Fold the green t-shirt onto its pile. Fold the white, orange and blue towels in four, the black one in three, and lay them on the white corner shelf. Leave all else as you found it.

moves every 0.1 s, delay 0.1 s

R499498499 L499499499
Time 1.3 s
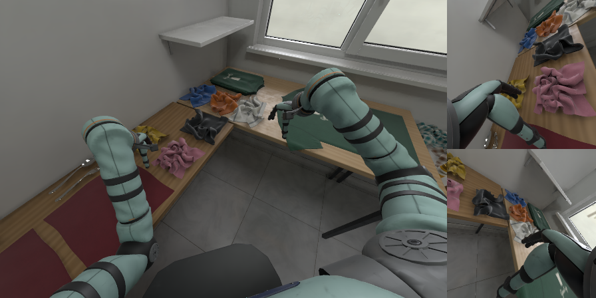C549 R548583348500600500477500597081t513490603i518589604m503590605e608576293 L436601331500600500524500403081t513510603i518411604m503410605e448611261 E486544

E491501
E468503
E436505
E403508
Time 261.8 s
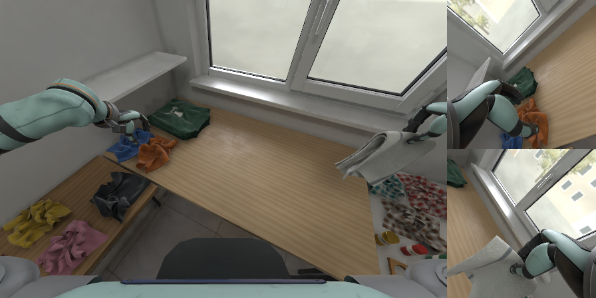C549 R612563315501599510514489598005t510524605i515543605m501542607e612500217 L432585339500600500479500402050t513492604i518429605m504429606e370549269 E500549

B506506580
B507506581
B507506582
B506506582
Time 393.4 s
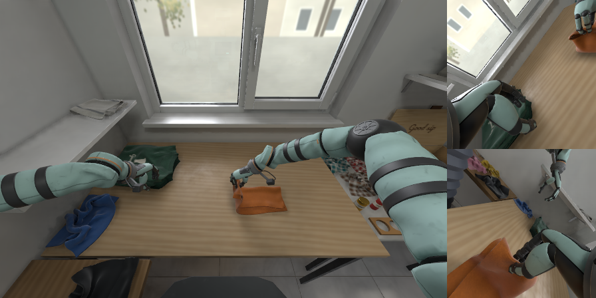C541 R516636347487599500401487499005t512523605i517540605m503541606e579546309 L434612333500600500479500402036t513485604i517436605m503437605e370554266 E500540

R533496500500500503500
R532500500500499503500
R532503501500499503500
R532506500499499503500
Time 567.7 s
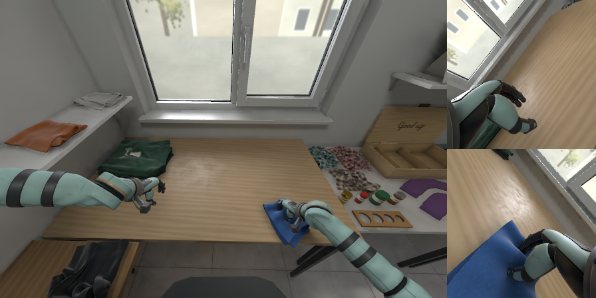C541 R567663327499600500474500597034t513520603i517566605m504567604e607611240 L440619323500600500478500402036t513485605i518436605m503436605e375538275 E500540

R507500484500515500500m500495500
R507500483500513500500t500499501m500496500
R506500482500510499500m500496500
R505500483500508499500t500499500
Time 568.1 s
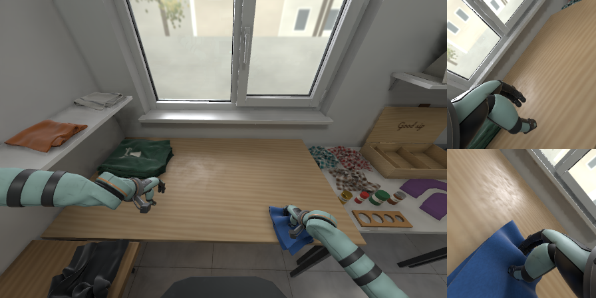C541 R570663320499600500495500600031t513520604i518563605m504563605e603615231 L440619324500600500478500402036t513485605i518436605m503436605e375538276 E500540

R504500485500506500500
R503500488500504500500t500499500
R502500491499503500500
R501501494
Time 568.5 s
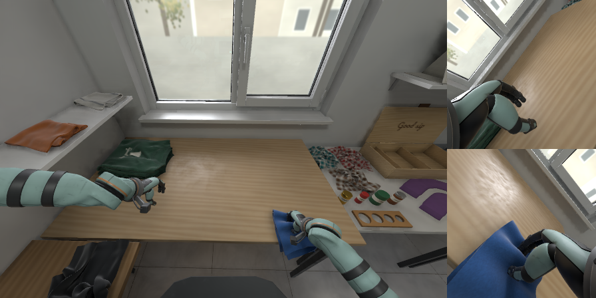C541 R571663315500600500502500600031t513519604i517563605m504562605e601616224 L440619324500600500478500402036t513485605i518436605m503436605e375538276 E500540

Rt500499500
hold
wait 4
R500500500i500500501
R500500501t500496501i500503501m500502501
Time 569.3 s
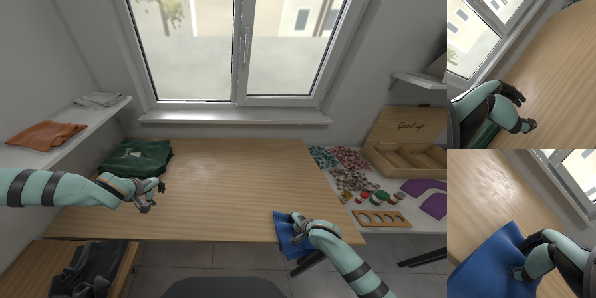C541 R571663314500600500503500600032t513518604i517563605m504562605e600616223 L440619324500600500478500402036t513485605i518436605m503436605e375538276 E500540

R501500502t500491501i500508501m500508501
R501500503t500489500i500511500m500512500
R501500503t500489500i500510500m500511500
R500500503t500491499i500507499m500509499
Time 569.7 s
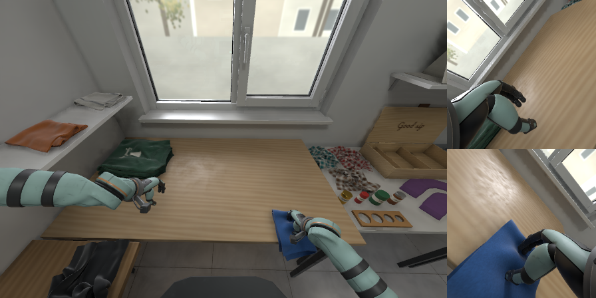C541 R571663316500600499503501600048t512509605i517570606m504570605e600616225 L440619324500600500478500402036t513485605i518436605m503436605e375538276 E500540

R500499502i500505499
R500498500t501496499m499504499
R501495500t501497500m499503500
R501490500501500500500i501502500
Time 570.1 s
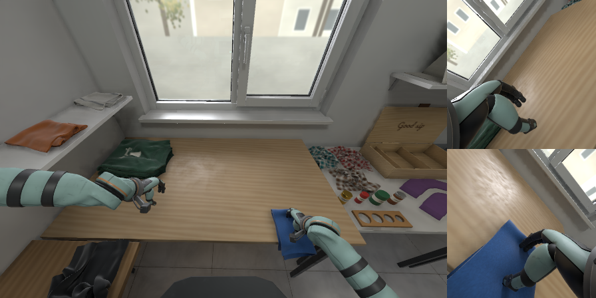C541 R571662316500600499503501600059t513503604i517575605m503576604e600616225 L440619324500600500478500402036t513485605i518436605m503436605e375538276 E500540

R500486499502500500500t500499501m500500501
R500484498503500500500t500503501i500498501
R500489498503500500500t500511500i499492500m501496500
Rt500502500i500498500m500498500
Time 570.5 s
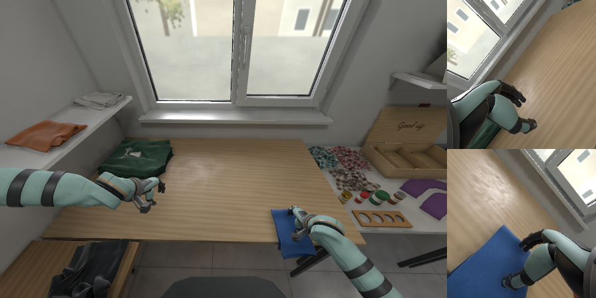C541 R571657316500600503503497600060t513503605i518575605m503576605e601616224 L440619324500600500478500402036t513485605i518436605m503436605e375538276 E500540

Rt500503500i500498500m500498500
Rt500497500i500502500
hold
R500497497501500500500t500493500i500507500m500505500
R500493494504500500500t500488500i500512500m500511500
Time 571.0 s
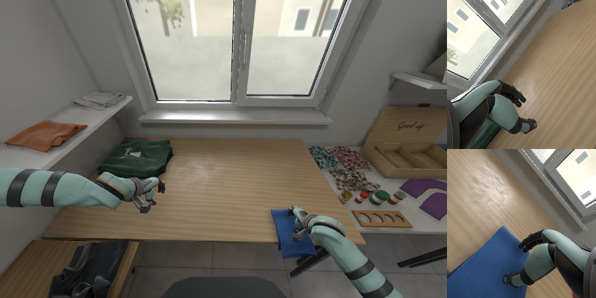C541 R571657316500600503503497600055t513506605i518573605m503574605e601616224 L440619324500600500478500402036t513485605i518436605m503436605e375538276 E500540

R500488489508500500500t500485499i500512500m500515500
R500485485512500500500i500509499e501493472
R500485481515500499500i500505499
R500487477517500499500
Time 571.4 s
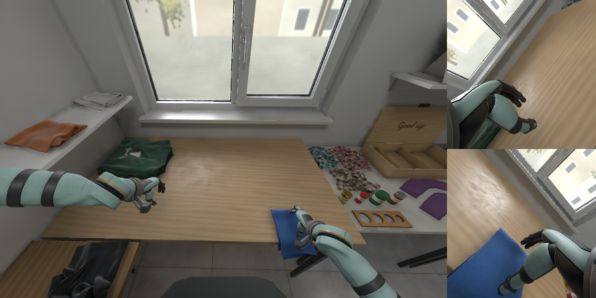C541 R571653312500599515503485599081t513492604i518587605m503588605e601614216 L440619324500600500478500402036t513485605i518436605m503436605e375538275 E500540

R499491474518500500500
R499496472518500500500
R499501470519500499500
R499505468519500499500
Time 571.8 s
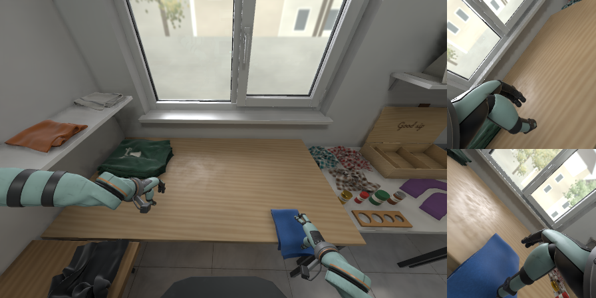C541 R571649303501592540503460592081t513490603i518589604m503590605e594610195 L440619324500600500478500402036t513485605i518436605m503436605e375538276 E500540

R499507468518500499500
R499508468518500500500
R499512469518500500500
R499517470518500499500
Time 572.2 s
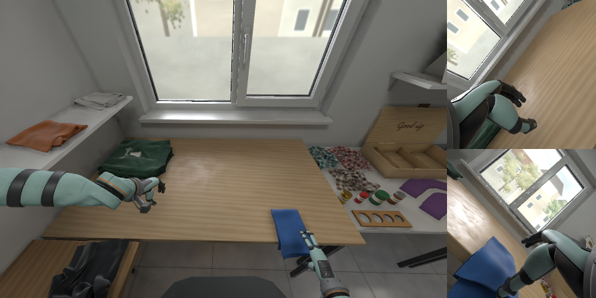C540 R570651290502577564503436577081t513490603i518589604m503590605e566606177 L440619324500600500478500402036t513485605i518436605m503436605e375538276 E500540

R499523472518500499500e466505507
R500530476518500500500e493511513
R502532486516500500500e509518519
R503530498513500500500e515521524
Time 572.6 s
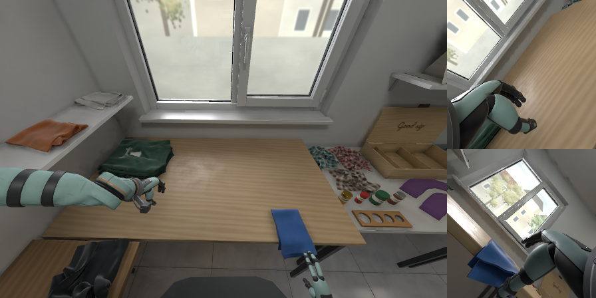C541 R570660278502557582501418557081t513490603i518589604m503590605e551608178 L440619324500600500478500402036t513485605i518436605m503436605e376538276 E500540

R502524506509501500500e517520524
R501517510505501500500e515514519
R501510508502500500500e511509513
hold
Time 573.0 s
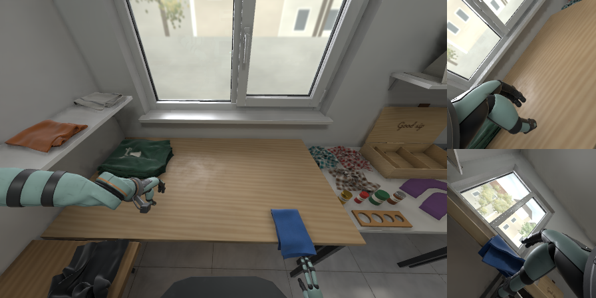C541 R570671279503543590502410543081t513490603i518589604m503590605e557616188 L440619324500600500478500402036t513485605i518436605m503436605e375538276 E500540

hold
hold
hold
hold
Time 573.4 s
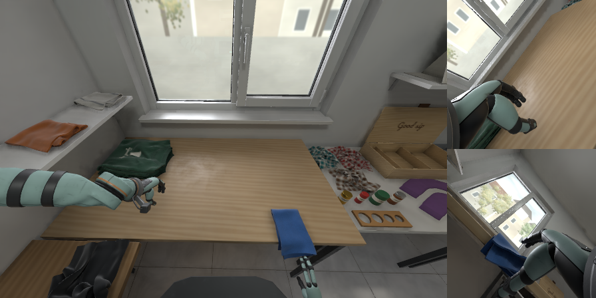C541 R570672280503543590501410543081t513490603i518589604m503590605e558617190 L440619324500600500478500402036t513485605i518436605m503436605e375538276 E500540

R501500501
hold
hold
hold
R501499504501500500500
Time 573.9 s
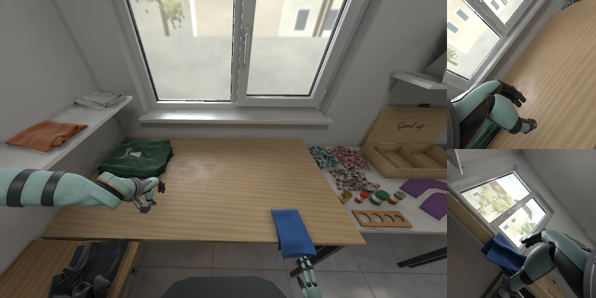C541 R570672280503543590501410543081t513490603i518589604m503590605e558617190 L440619324500600500478500402036t513485605i518436605m503436605e375538276 E500540

R501500510502500500500e507504507
R501500515502500500500e511506510
R501499519502500500500e511507513
R501499520503500500500e512507515
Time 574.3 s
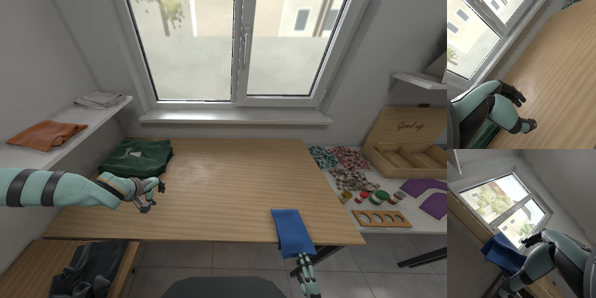C541 R570672285503541591501409541081t513490603i518589604m503590605e561619193 L440619324500600500478500402036t513485605i518436605m503436605e375538276 E500540

R501499520503500500500e512507516
R501499520e511506515
R501499520501500500500e511505515
R501499520502500500500e510506517
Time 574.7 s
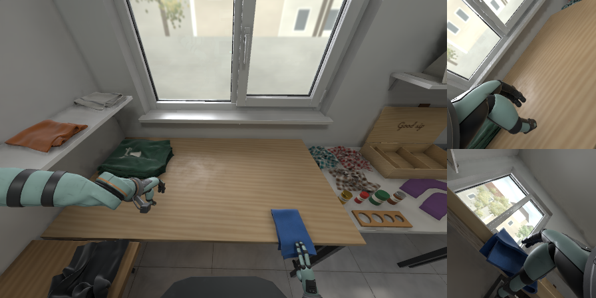C541 R571672294503537593501407537081t513490603i518589604m503590605e566622199 L440619324500600500478500402036t513485605i518436605m503436605e375538276 E500540

R501499520e506506516
R501499516
R501498511501500500500
R500498505
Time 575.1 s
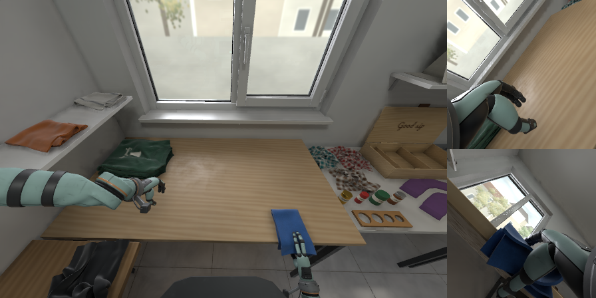C541 R571672302503535594501406535081t513490603i518589604m503590605e569624206 L440619324500600500478500402036t513485605i518436605m503436605e375538276 E500540

R500499501
hold
hold
R500497498t500507501i500497501m500497500
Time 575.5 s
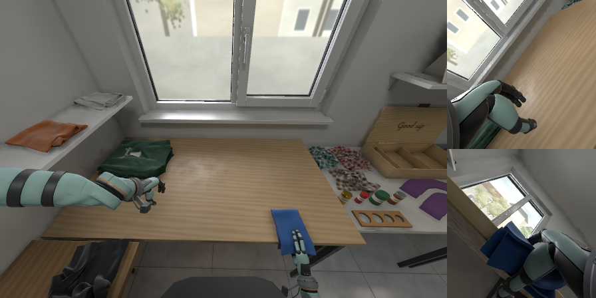C541 R571672304503534594501406534081t513490603i518589604m503590605e569625208 L440619324500600500478500402036t513485605i518436605m503436605e375538276 E500540

R500495498t500513501i500492501m500491500
R501494497499500500500t500515501i500488501m500488500
R501493495t500513500i500491500m500488500e505496490
R500494493499500500500t500511500i500495498m500488500e507495490
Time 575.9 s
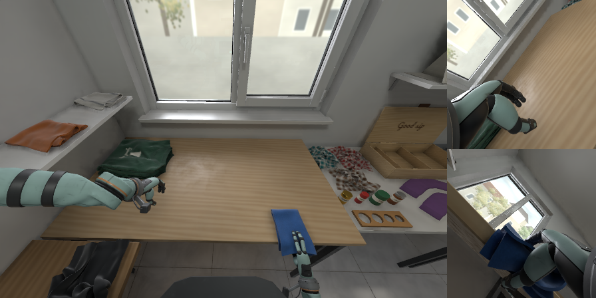C541 R571670303503535593501406535063t513503605i518578607m503580605e569624205 L440619324500600500478500402036t513485605i518436605m503436605e375538276 E500540

R500495492498500500500t500507500i500494499m500489500e506495491
R500495493i500491500m500495500
R501495494499500500500i500495500m500496500
R501495495498500500500i500496500
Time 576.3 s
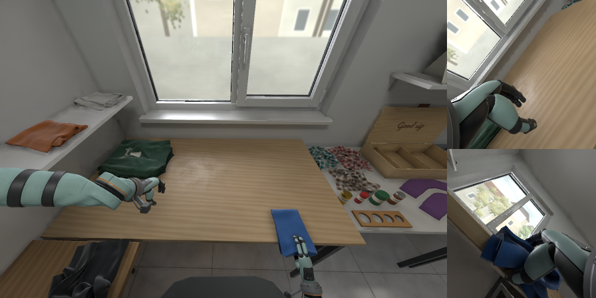C541 R571669300503537593501407537045t513511605i518569606m503569605e571622201 L440619324500600500478500402036t513485605i518436605m503436605e375538276 E500540

R500494497t500504500i500499500
R500493498499500501500t500501500i500499500
R500493500498500501500i500499500
R500493501
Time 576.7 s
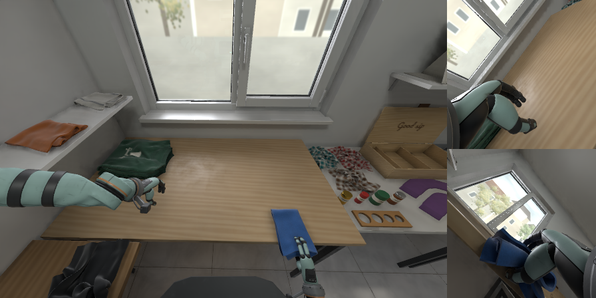C541 R571666299503540592502408540041t513513605i518567605m503567605e571620198 L440619324500600500478500402036t513485605i518436605m503436605e375538276 E500540

R501494501499500500500
R501495501
R500496500499500500500
R500497500
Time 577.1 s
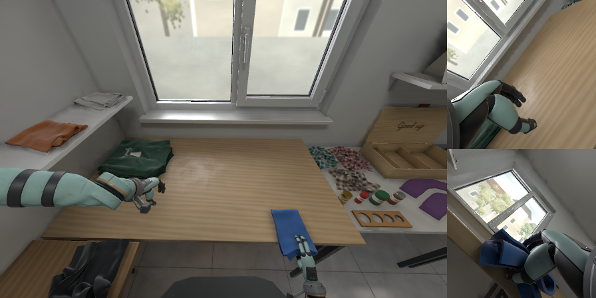C541 R571664299503542591502409542042t513512605i517567606m503567605e572619196 L440619324500600500478500402036t513485605i518436605m503436605e375538276 E500540

hold
R501499500
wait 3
Rt500505500i500495500m500495500
hold
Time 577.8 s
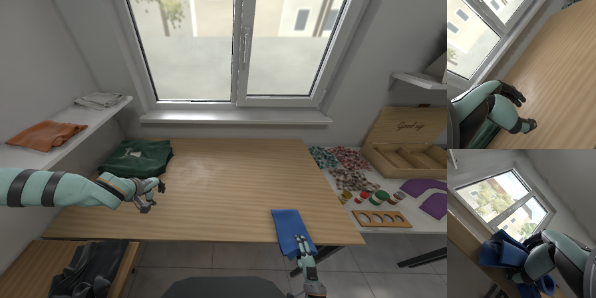C541 R571664299503542591502409542041t513512605i517566606m503567605e572619196 L440619324500600500478500402036t513485605i518436605m503436605e375538276 E500540

Ri500494500m500495500
Rt500504500i500494500m500495500
Rt499504500i500494500m500495500
Rt499504500i500494500m500495500
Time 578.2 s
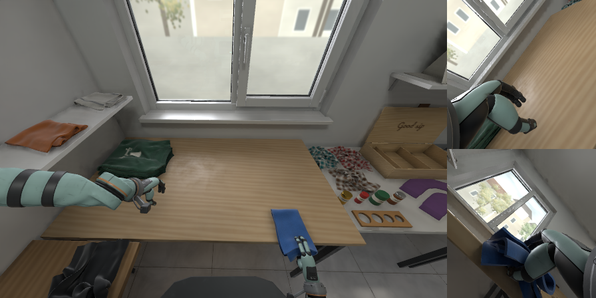C541 R571664299503542591502409542029t513518605i517559606m503560605e572619196 L440619324500600500478500402036t513485605i518436605m503436605e375538276 E500540

Rt500504500i500494500m500495500
Rt500505500i500494500m500495500
Rt500505500i500494500m500495500
Rt500505500i500493500m500495500
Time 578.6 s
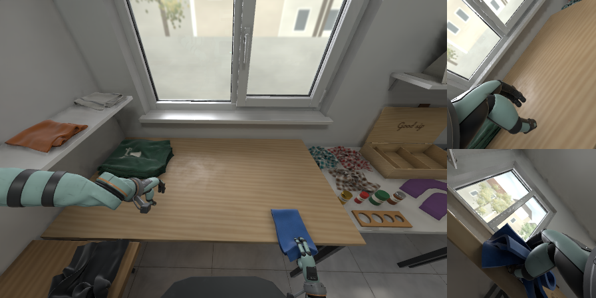C541 R571664299503542591502409542018t513522605i517552606m503554605e572619196 L440619324500600500478500402036t513485605i518436605m503436605e375538276 E500540

Rt500505500i500493500m500495500
Rt500506500i500492500m500494500
Rt500507499i500491498m500494499
Rt501504499i500491497m500494499
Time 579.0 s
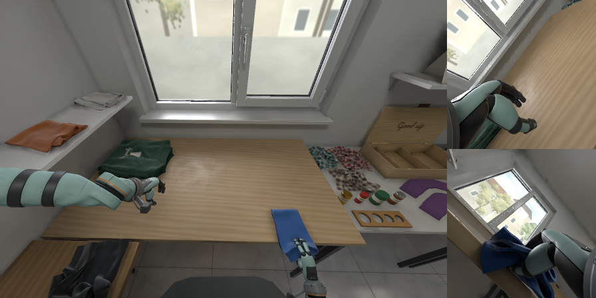C541 R571664299503542591502409542010t512524606i518547607m503548606e572619196 L440619324500600500478500402036t513485605i518436605m503436605e375538276 E500540

Ri500496499m500494499
Rm500494500
Rm500494500
Rt500507499i499495499m500498499
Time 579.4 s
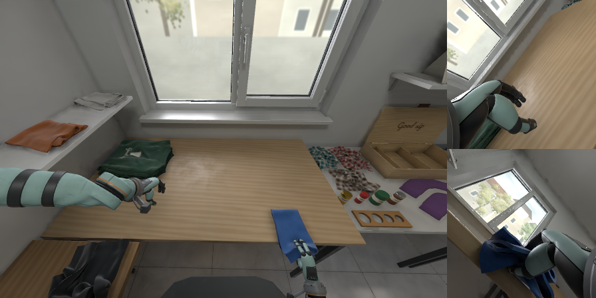C541 R571664299503542591502409542009t513522606i518544606m503544607e572619196 L440619324500600500478500402036t513485605i518436605m503436605e375538276 E500540

Rt501515496i499490496m501496497
Rt502522493i498486494m501494496
Rt502526491i498483492m501492495
Ri498484493
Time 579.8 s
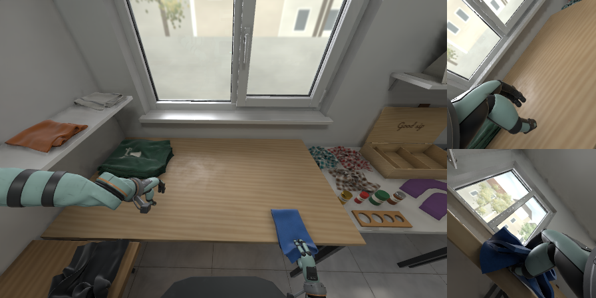C541 R571664299503542591502409542007t512524605i517543606m504543606e572619196 L440619324500600500478500402036t513485605i518436605m503436605e375538276 E500540

hold
R500499499
Ri498484493
R500500498
R501501498
R501501498
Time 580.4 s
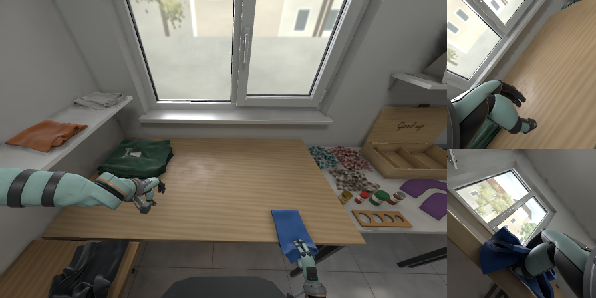C541 R571664299503542591502409542006t513524605i518542606m504543606e572619196 L440619324500600500478500402036t513485605i518436605m503436605e375538276 E500540

R500502498
R500502498
R500502499
R501502499
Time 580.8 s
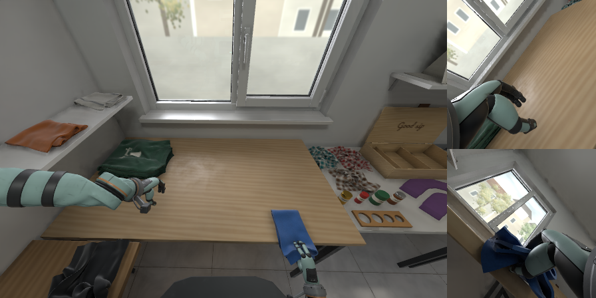C541 R571665298503542591502409542006t513524605i518542606m504544606e572619196 L440619324500600500478500402036t513485605i518436605m503436605e375538276 E500540

R501502498
R500503498
R500503499
hold
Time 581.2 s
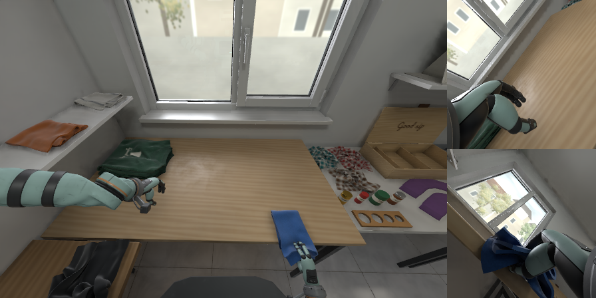C540 R571666298503542591502409542007t512524605i518542606m504544606e572619196 L440619324500600500478500402036t513485605i518436605m503436605e375538276 E500540

hold
hold
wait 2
R501496500498500500500
R501490500496500500500
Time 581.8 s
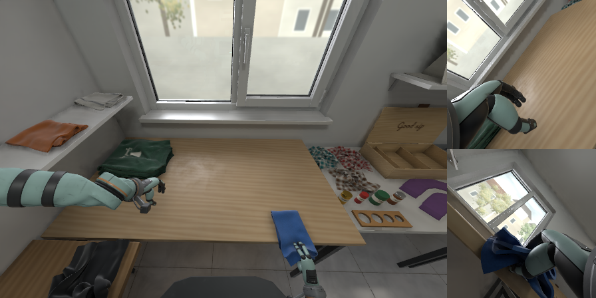C540 R571666297503542591502409542007t512524605i518542606m504544606e572619196 L440619324500600500478500402036t513485605i518436605m503436605e375538276 E500540

R500483501495500500500
R500478502495500500500
R501476503494500500500
R501476506493500500500
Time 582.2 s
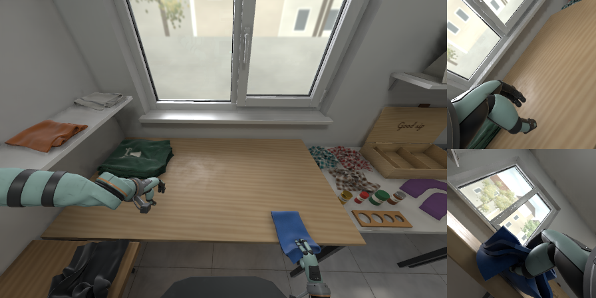C541 R571659298503549587502413549006t512524605i519542606m504543606e571616191 L440619324500600500478500402036t513485605i518436605m503436605e375538276 E500540

R501476509494500500500
R501477510494500500500
R501478511494500501500
R501478512494500501500
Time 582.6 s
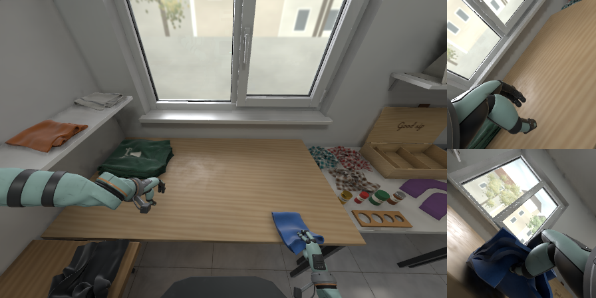C541 R571649302503558581502419558006t512524605i519542605m504543605e571614187 L440619324500600500478500402036t513485605i518436605m503436605e375538276 E500540

R501479513494500500500
R500481514494500500500
R500485512495500500500
R501488509497500500500
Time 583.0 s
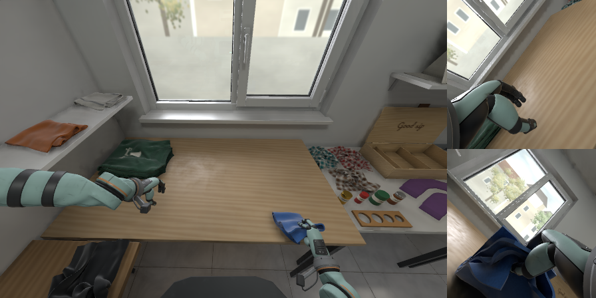C541 R571641308503565576503424565006t512524605i518542605m504543605e569615188 L440619324500600500478500402036t513485605i518436605m503436605e375538276 E500540

R501493504498500500500
hold
hold
hold
hold
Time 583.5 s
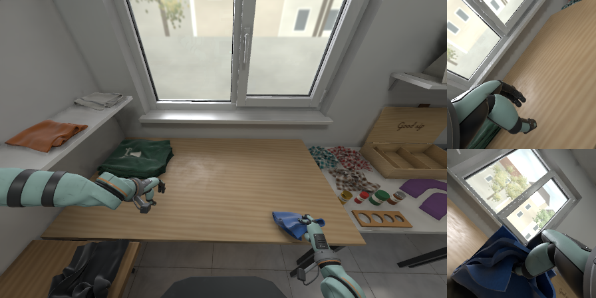C541 R571639309503567574503426567006t512524605i518542605m504543605e569616190 L440619324500600500478500402036t513485605i518436605m503436605e375538276 E500540

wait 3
R501493504
R503487509499500500500
R505481514498500500500
R506475517498500500500
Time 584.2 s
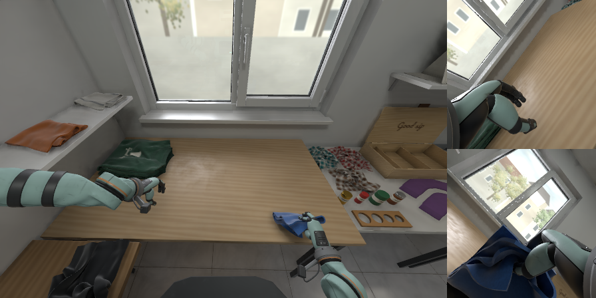C541 R572636311503568574502426568006t512524605i518542605m504543605e569617191 L440619324500600500478500402036t513485605i518436605m503436605e375538276 E500540

R508469519498500500500
R510465520498500500500
R512462517498500500500
R513461513498500500500e524504524
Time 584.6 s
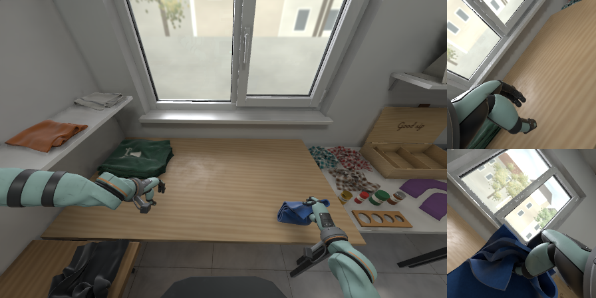C541 R575624320502570571502429570006t512524605i518542605m504543605e571621201 L440619324500600500478500402036t513485605i518436605m503436605e375538276 E500540

R515461510e529501523
R518461508
R519462507
R519462507
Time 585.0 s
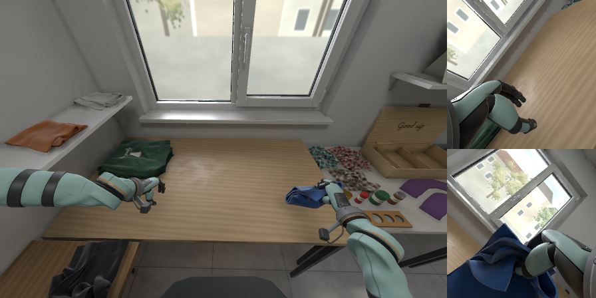C541 R582607325502571570502430571006t512524605i518542605m504543605e583622211 L440619324500600500478500402036t513485605i518436605m503436605e375538276 E500540

R520463506
R521463505499500500500
R521463504
R522463502
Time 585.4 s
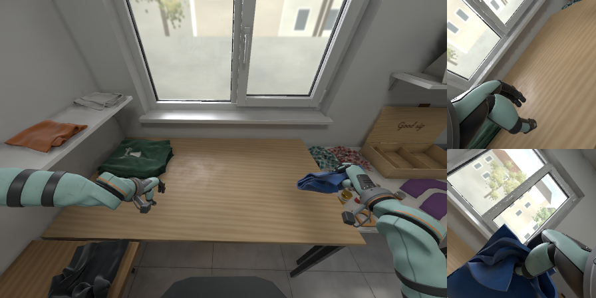C541 R591591328502572569502431572006t512524605i518542605m504543605e598617221 L440619324500600500478500402036t513485605i518436605m503436605e375538276 E500540

R522462500
R521462499
R521463499e526473511
R522463499499500500500e525472509
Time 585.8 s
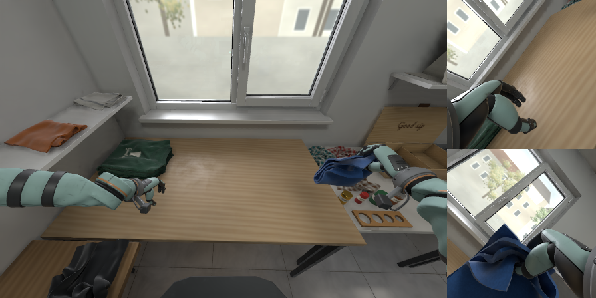C541 R600575329502572569502431572006t512524605i518542605m504543605e613606227 L440619324500600500478500402036t513485605i518436605m503436605e375538276 E500540

R521463498
R522463498
R522463498499500499500
R522463497
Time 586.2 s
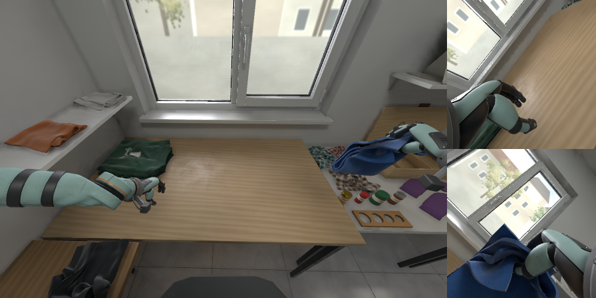C541 R610559328501573568502432573006t512524605i518542605m504543605e623593230 L440619324500600500478500402036t513485605i518436605m503436605e375538276 E500540

R522463496500500500500
R522464496500499500500e510475506
R520467496
R518472496500500500500
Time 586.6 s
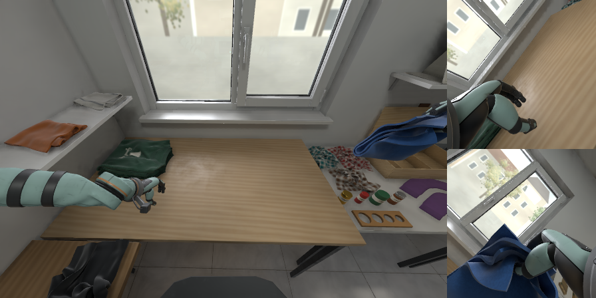C541 R620543327501574567501433574006t512524605i518542605m504543605e629579231 L440619324500600500478500402036t513485605i518436605m503436605e375538276 E500540

R514478497
R509483497
R504490497
hold
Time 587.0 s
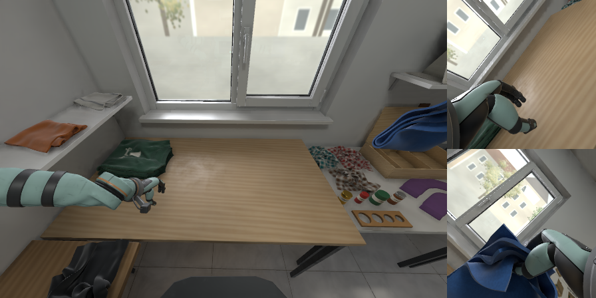C541 R627534326500574567501433574006t512524605i518542605m504543605e632572233 L440619324500600500478500402036t513485605i518436605m503436605e375538276 E500540

R499498499
R499498499499500500500
hold
hold
